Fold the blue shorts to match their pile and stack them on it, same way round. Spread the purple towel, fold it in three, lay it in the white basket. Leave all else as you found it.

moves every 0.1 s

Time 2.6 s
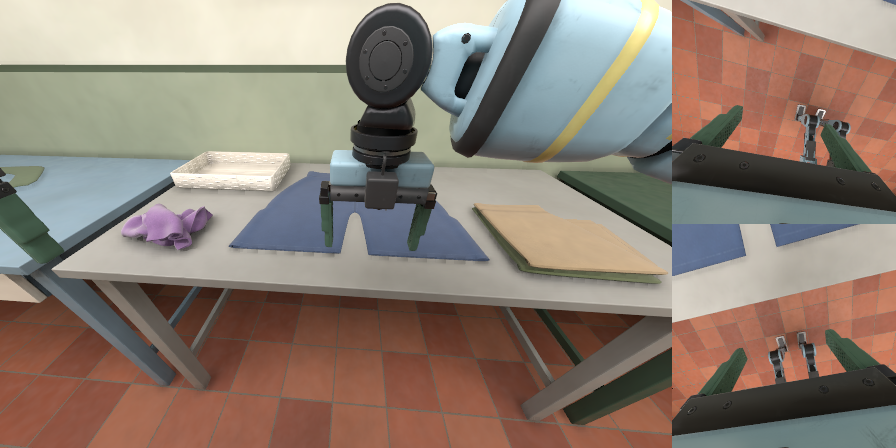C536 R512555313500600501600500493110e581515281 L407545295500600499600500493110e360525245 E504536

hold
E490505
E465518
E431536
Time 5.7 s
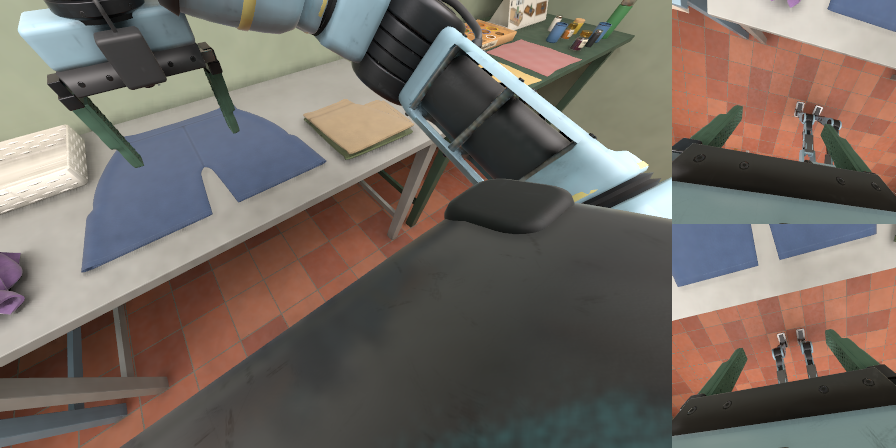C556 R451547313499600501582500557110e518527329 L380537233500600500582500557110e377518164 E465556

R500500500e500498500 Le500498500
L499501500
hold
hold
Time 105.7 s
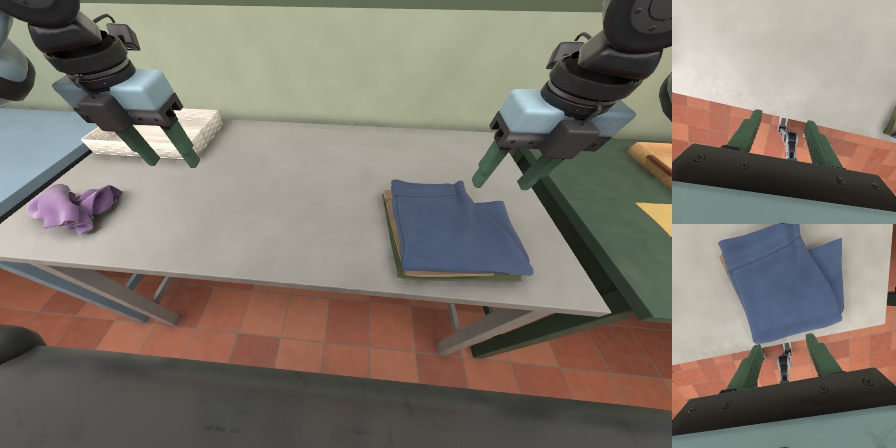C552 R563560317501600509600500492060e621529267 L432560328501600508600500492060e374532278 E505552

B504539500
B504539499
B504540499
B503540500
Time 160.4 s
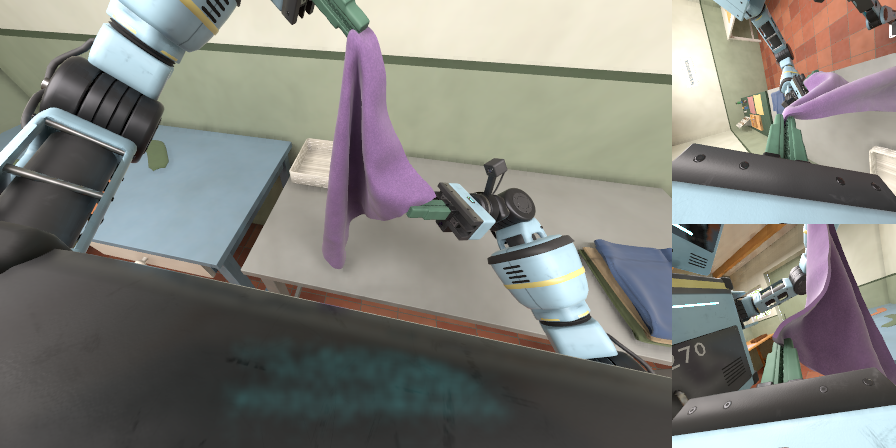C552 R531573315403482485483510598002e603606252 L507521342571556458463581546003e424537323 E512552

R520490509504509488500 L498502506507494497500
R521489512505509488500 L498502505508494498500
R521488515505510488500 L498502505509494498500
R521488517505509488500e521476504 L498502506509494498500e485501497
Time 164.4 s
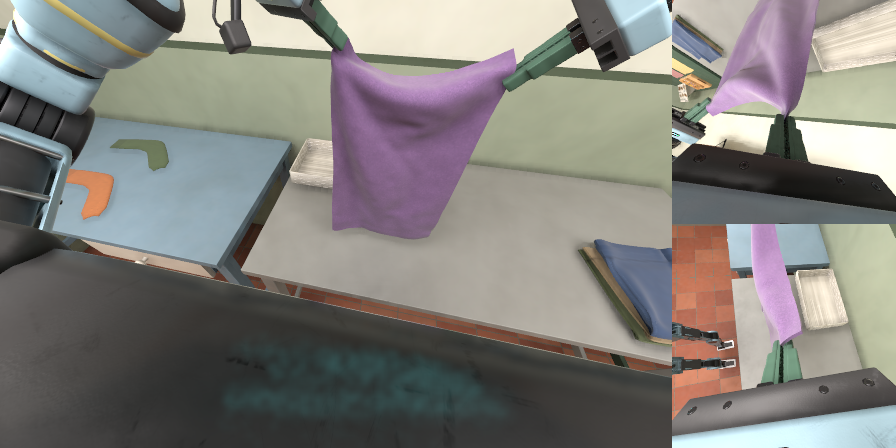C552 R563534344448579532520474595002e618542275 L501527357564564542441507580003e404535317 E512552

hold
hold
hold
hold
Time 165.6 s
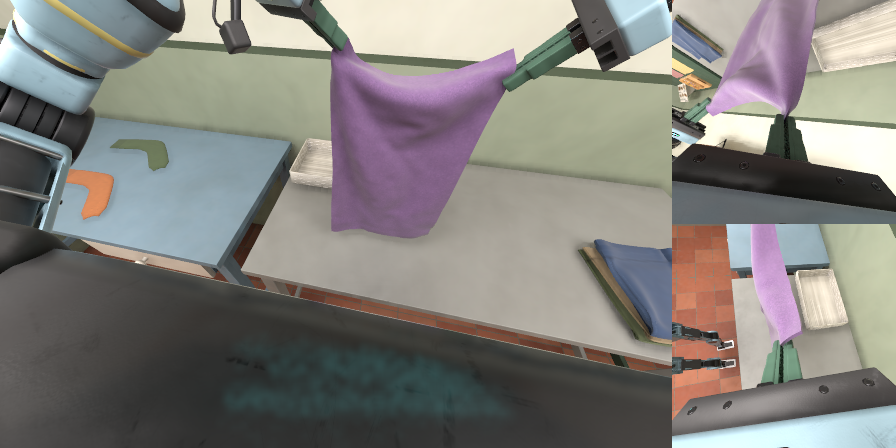C552 R563534344448579532520474595002e618542275 L501527357564564542441507580003e404535317 E512552

hold
hold
hold
hold
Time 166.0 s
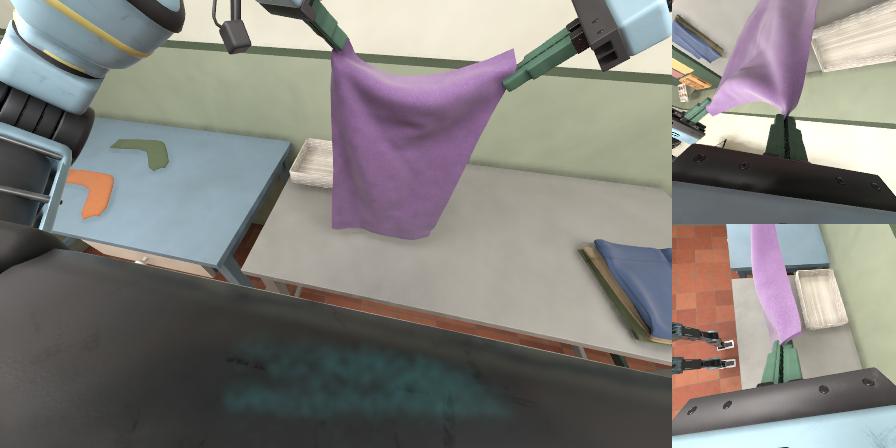C552 R563534344448579532520474595002e618542275 L501527357564564542441507580003e404535317 E512552

hold
hold
hold
hold
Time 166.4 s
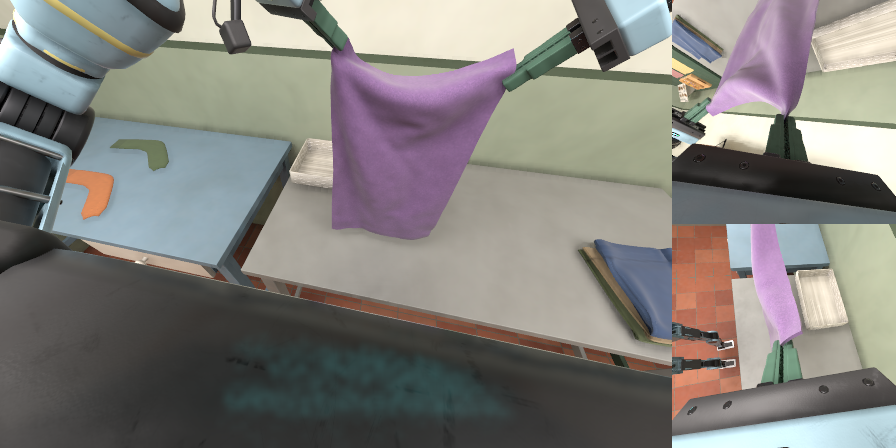C552 R563534344448579532520474595002e618542275 L501527357564564542441507580003e404535317 E512552

hold
hold
hold
hold
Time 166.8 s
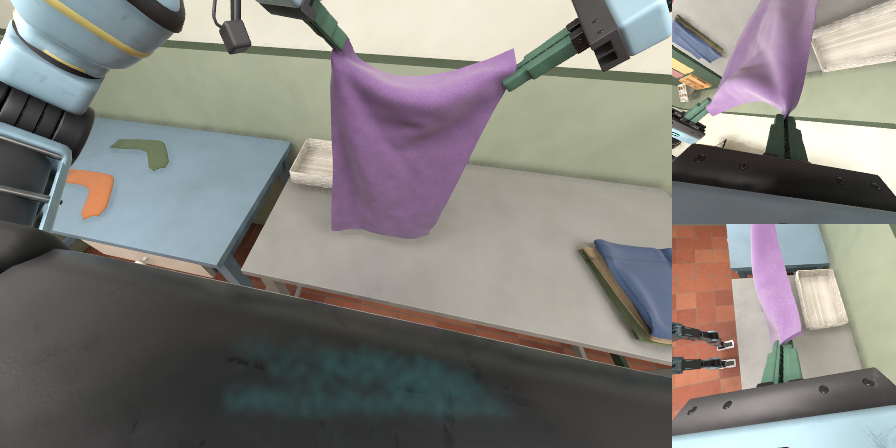C552 R563534344448579532520474595002e618542275 L501527357564564542441507580003e404535317 E512552

hold
hold
hold
hold
hold
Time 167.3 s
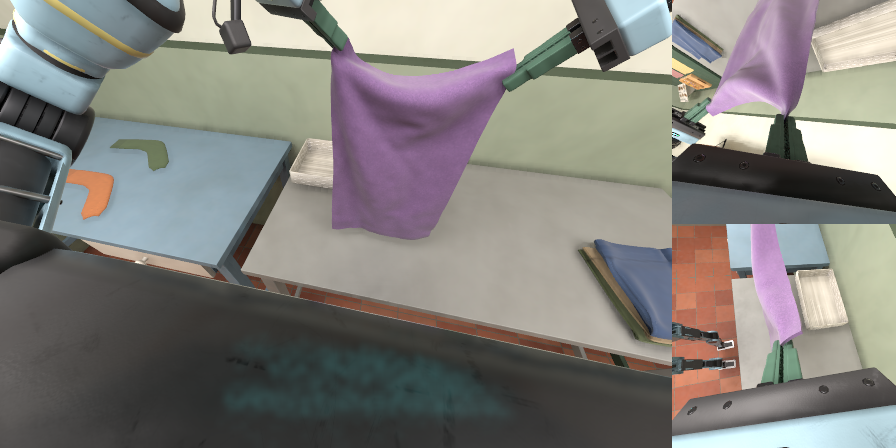C552 R563534344448579532520474595002e618542275 L501527357564564542441507580003e404535317 E512552

hold
B501498500
B502494500
B503489500
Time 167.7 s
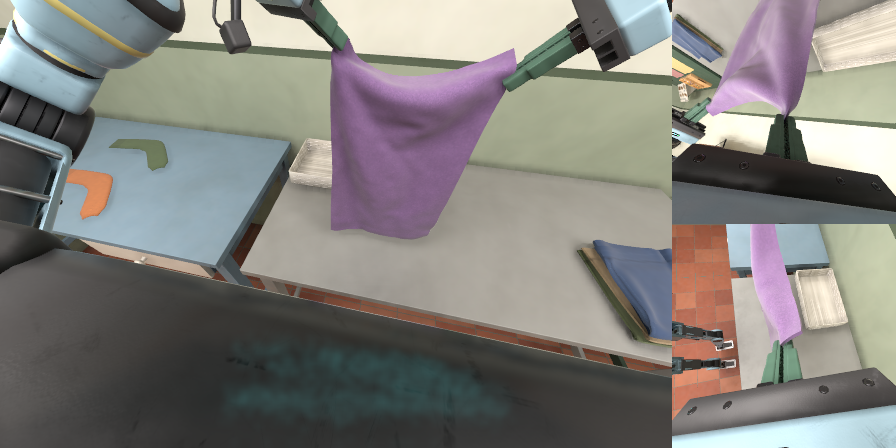C552 R563534344448579532520474595002e618542275 L501527357565564542441507580003e404535317 E512552

L502500500 B504486500
B505482500
B506479501
B508476501
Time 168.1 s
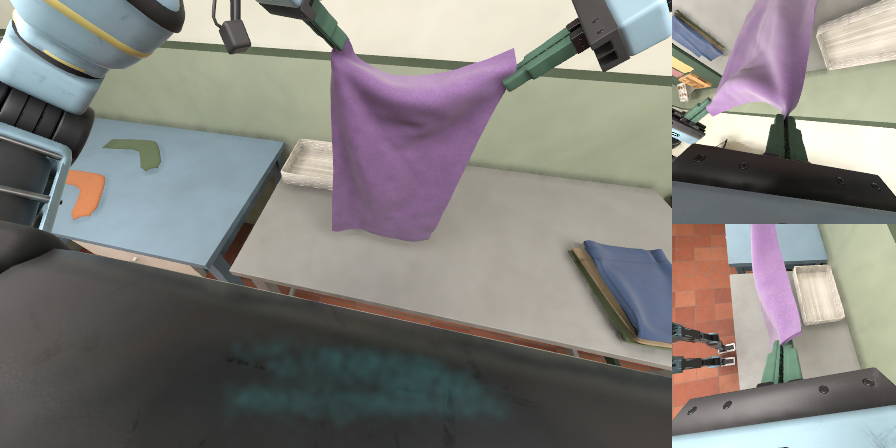C552 R563534344448579532520474595002e617542274 L501527357564564542441507580003e403535317 E512552

B509473501
B509470500
B509468500
B510466501
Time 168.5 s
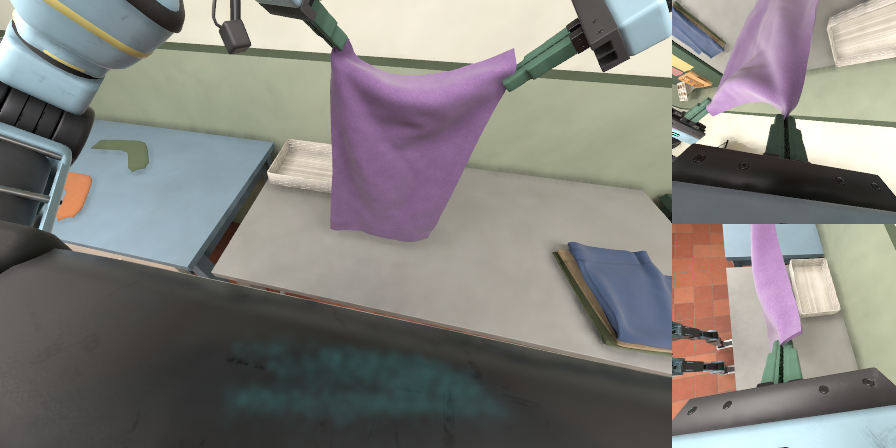C552 R563534344448579532520474595002e616542274 L501527357564564542441507580003e402535317 E512552

B511464501
B511463501
B512462501
B512461501
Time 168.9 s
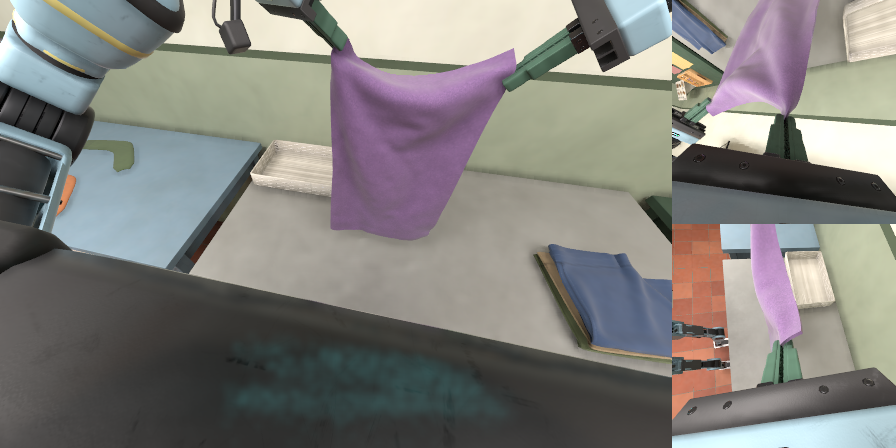C552 R563534344448579532520474595002e618542275 L501527357564564542441507580003e404535317 E512552

B511462500
B511462500
B511463501
B511464501
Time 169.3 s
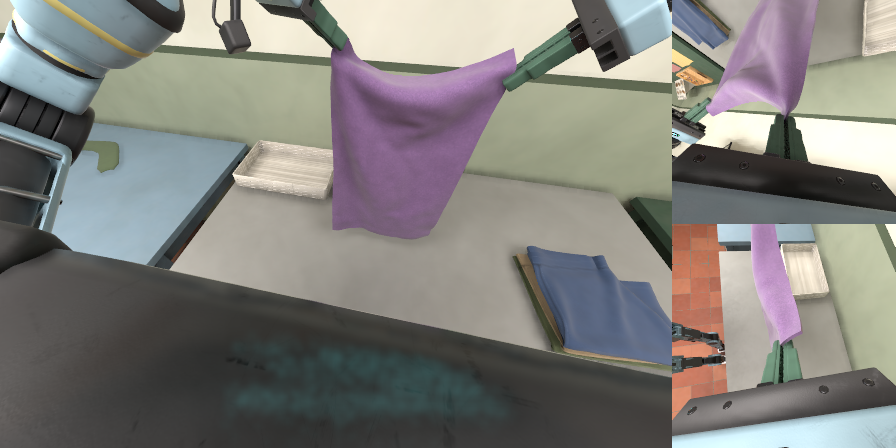C552 R563534344448579532520474595002e616542274 L501527357564564542441507580003e402535317 E512552

B511466501
B510467501
B509470500
B508472500
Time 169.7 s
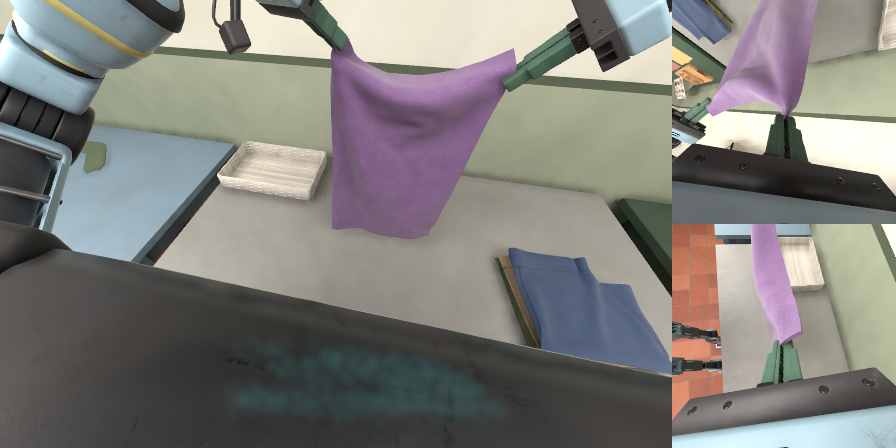C552 R563534344448579532520474595002e616542275 L501527357564564542441507580003e402535317 E512552

B507475500
B507478501
B506482501
R499500500 B504486500
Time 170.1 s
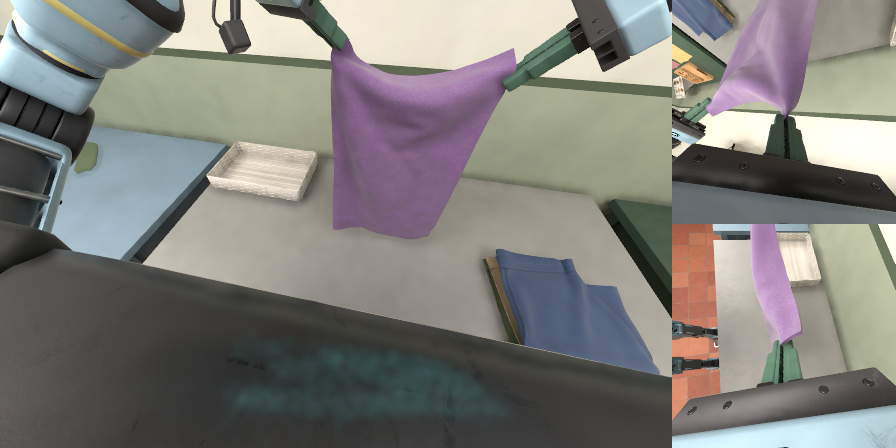C552 R563534344448579532520474595002e617542274 L501527357564564542441507580003e403535317 E512552

B503489500
B502493500
hold
hold
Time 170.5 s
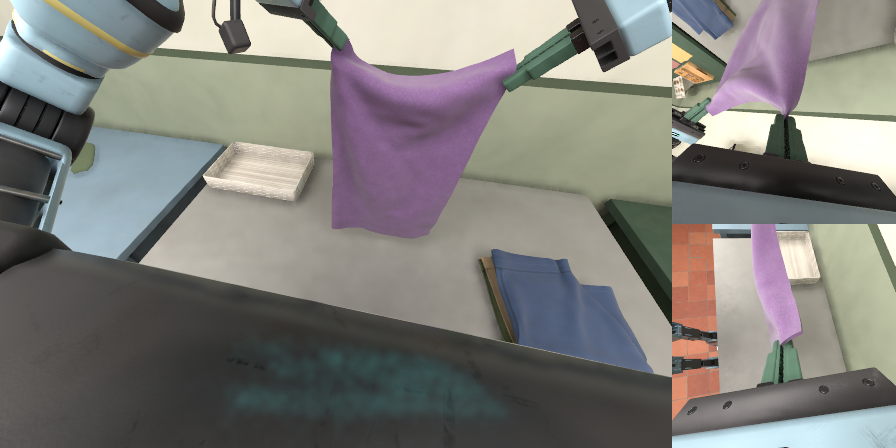C552 R563534344448579532520474595002e618542275 L501527357564564542441507580003e404535317 E512552

hold
hold
hold
hold
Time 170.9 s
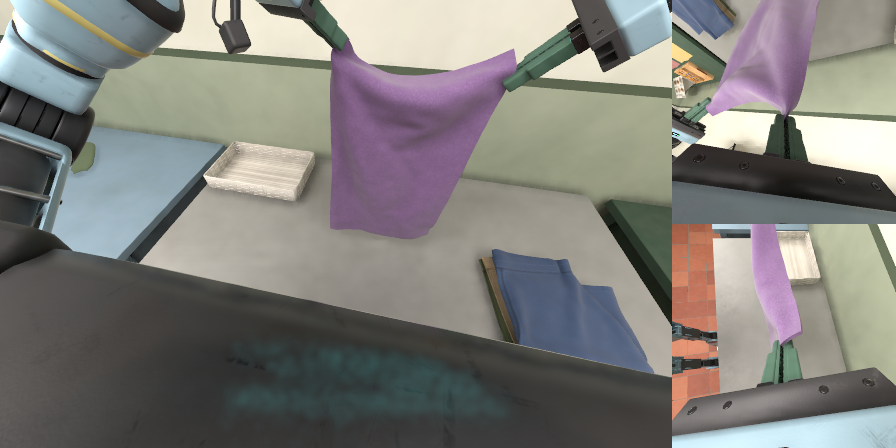C552 R563534344448579532520474595002e618542275 L501527357564564542441507580003e404535317 E512552

hold
hold
hold
hold
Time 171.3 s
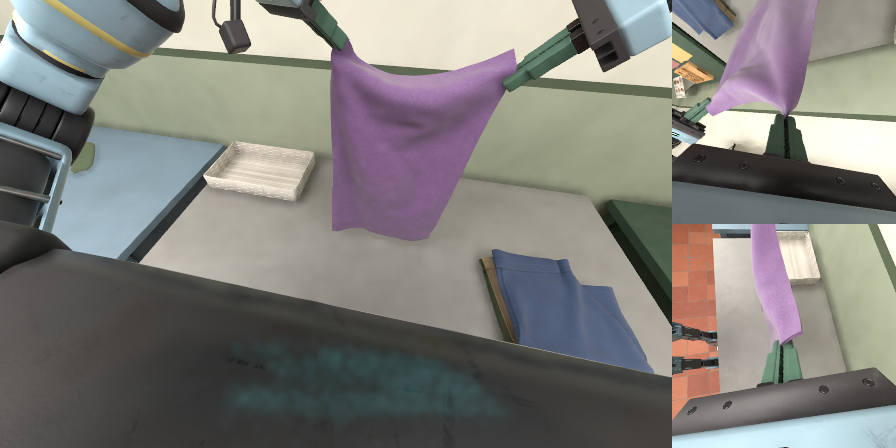C552 R563534344448579532520474595002e618542275 L501527357564564542441507580003e404535317 E512552

hold
hold
hold
hold
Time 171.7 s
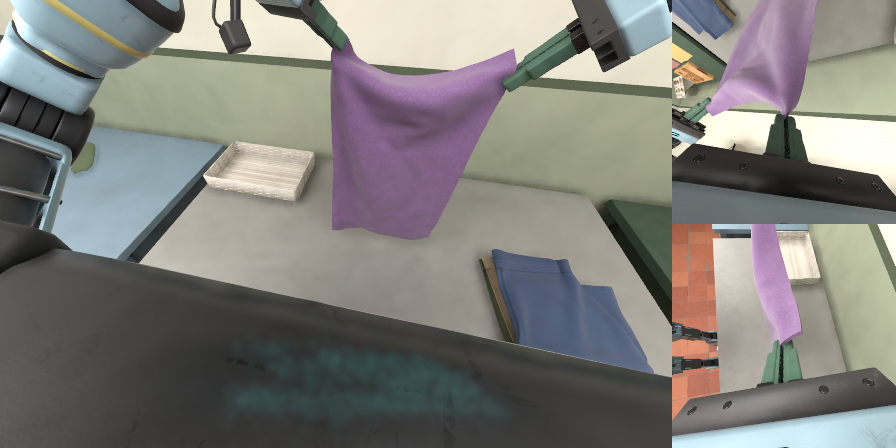C552 R563534344448579532520474595002e618542275 L501527357564564542441507580003e404535317 E512552

hold
hold
hold
hold
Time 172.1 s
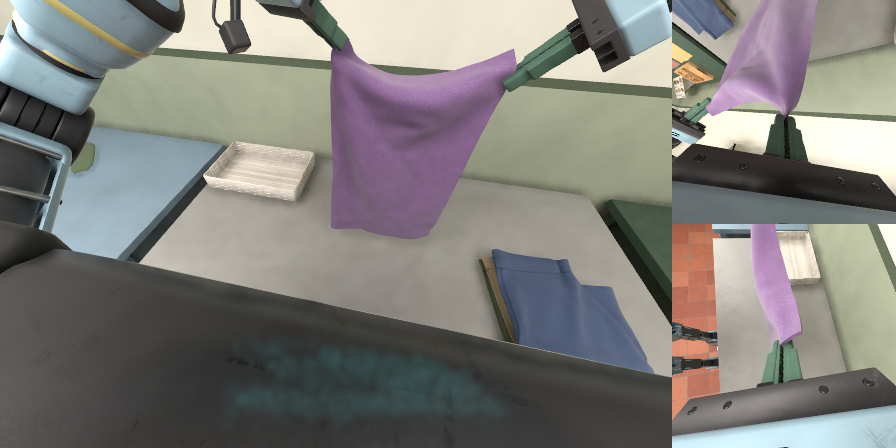C552 R563534344448579532520474595002e618542275 L501527357564564542441507580003e404535317 E512552

hold
hold
hold
hold
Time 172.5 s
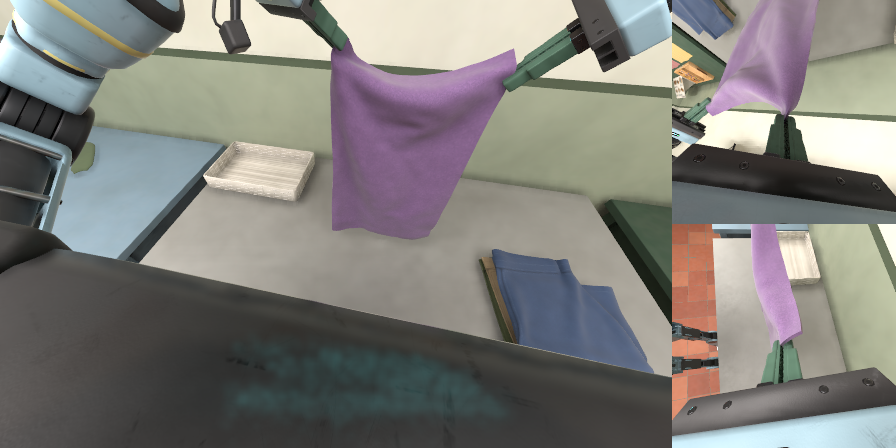C552 R563534344448579532520474595002e618542275 L501527357564564542441507580003e404535317 E512552

Le496494498
Le491485494
Le489479491
L500499499e489477490
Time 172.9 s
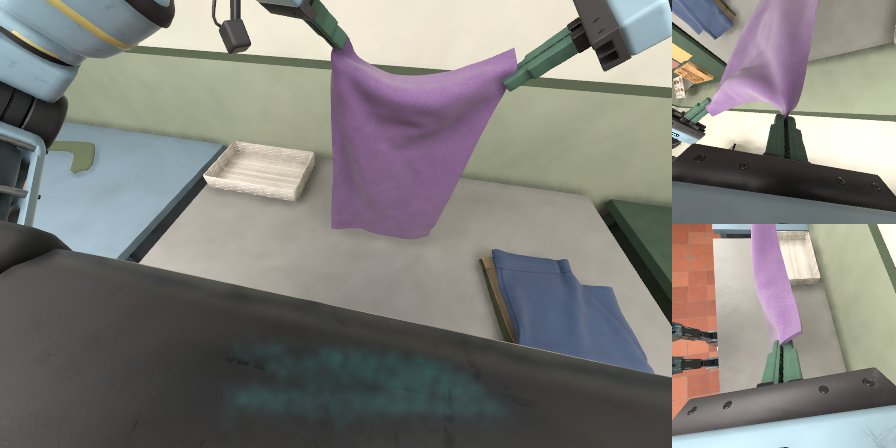C552 R563534344448579532520474595002e618542275 L501527357564564542441507580003e401530315 E512552

Le490476489
Le492478490
Le493478489
Le495478489
